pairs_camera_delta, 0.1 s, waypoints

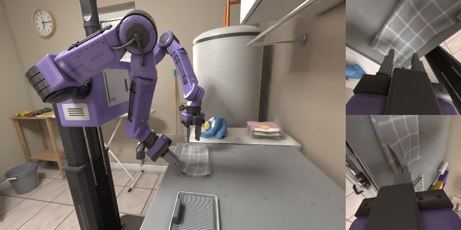R 19 189 601, 75 66 -1, 62 -71 -34, 2. L 90 109 730, -1 97 24, -92 8 -37, 45. Base. Camera 1222, -6 -97 -25

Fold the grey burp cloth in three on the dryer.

R: position x=-1 y=+3 z=+1 rotation rx=-1.5 ry=+1.6 rz=-5.6 grip=-2 | L: position x=+3 y=-13 z=+10 rotation rx=+0.3 ry=-12.2 rz=-7.1 | base forward=+0 left=+0 turn_left=+0.0
